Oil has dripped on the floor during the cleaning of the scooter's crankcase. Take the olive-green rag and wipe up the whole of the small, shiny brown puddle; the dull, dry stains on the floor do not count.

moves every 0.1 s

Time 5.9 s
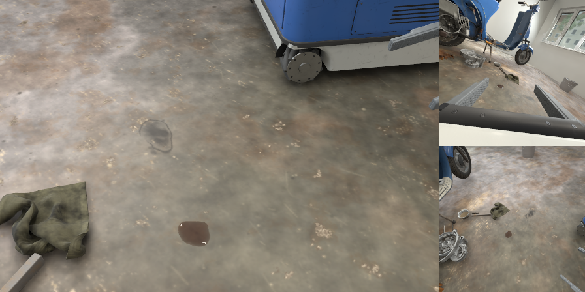C543 R583610417406514470467472590128

R500498500
R493500499
R482502498500500498496
R469504496500499497500
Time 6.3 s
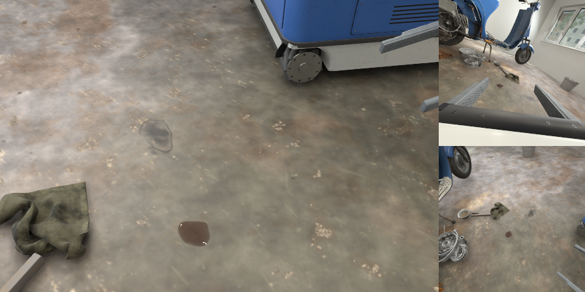C543 R578611416406516470466472590128

R459506494499499496493
R452508494499499496500
R449508494500498495497
R448508493500498495500
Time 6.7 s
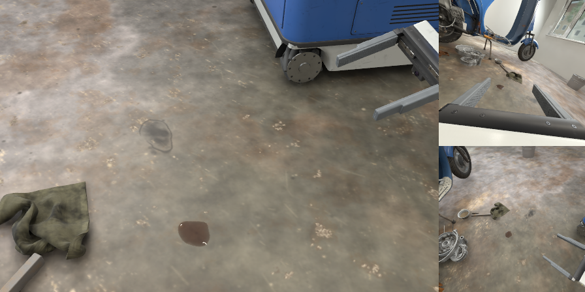C543 R556616413408522467462475589118

R448508493500499495497
R448508493499499495500
R448508493499499495497
R448508493500498495500
